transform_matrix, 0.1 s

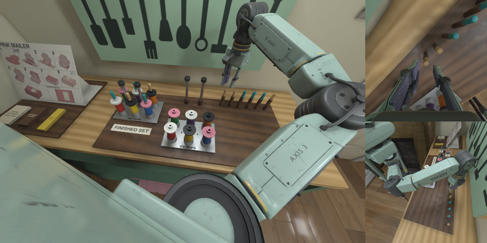R 782 57 167, 0 0 -100, -45 -89 0, 30. Base. Head 26 52. Camera 224 33 514, 55 27 -79, 44 -90 0
matrix: 0.892 -0.451 -0.003 0.782 -0.451 -0.892 -0.001 0.057 -0.002 0.003 -1.000 0.167; gripper: 0.030
base: 0.000 0.000 0.000
head: 0.454 0.907

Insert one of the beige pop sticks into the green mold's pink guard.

matrix: 0.893 -0.451 -0.003 0.782 -0.451 -0.893 -0.002 0.058 -0.002 0.003 -1.000 0.164
